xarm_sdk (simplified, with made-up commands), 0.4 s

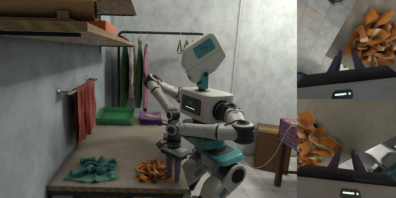R 300 83 741, -2 5 -100, -90 -44 0, 40. L 405 268 739, -5 -2 -100, 32 -95 0, 39. Base. Camera 949 1175 1349, -40 -90 -20, -92 40 3
right.set_servo_cartesian([300.0, 83.1, 740.6, -179.9, 3.0, -63.6])
right.set_gripper_position(267)
left.set_servo_cartesian([404.8, 268.4, 739.1, 179.8, 2.9, 18.4])
left.set_gripper_position(262)
base.move(0.0, 0.0, 0.0)

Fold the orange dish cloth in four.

right.set_servo_cartesian([313.3, 90.0, 737.8, -180.0, 3.0, -63.6])
left.set_servo_cartesian([405.0, 268.5, 739.0, 179.8, 2.9, 18.4])
base.move(-0.2, 0.0, 0.0)
